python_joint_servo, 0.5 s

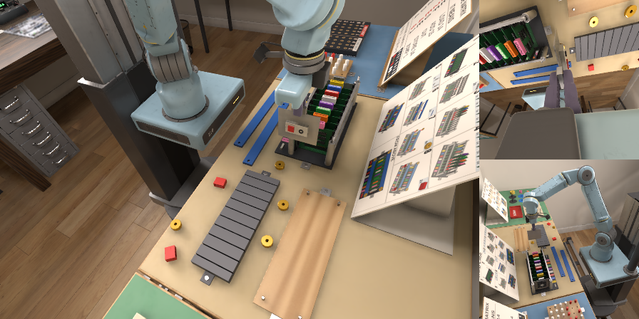R joints 51 25 47 101 -41 74 -17, 507 -135 220, 0 0 -100, -2 -100 0, 7. Torso joints 459. Base. Camera 629 -546 567, -37 53 -76, 88 46 -11
arm.servo_j([0.898, 0.432, 0.821, 1.768, -0.712, 1.292, -0.303])
arm.gripper.move(0.007)
torso.move(0.459)
base.move(0.000, 0.000, 0.000)

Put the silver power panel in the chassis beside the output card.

arm.servo_j([0.735, 0.445, 0.817, 1.787, -0.707, 1.250, -0.129])
arm.gripper.move(0.000)
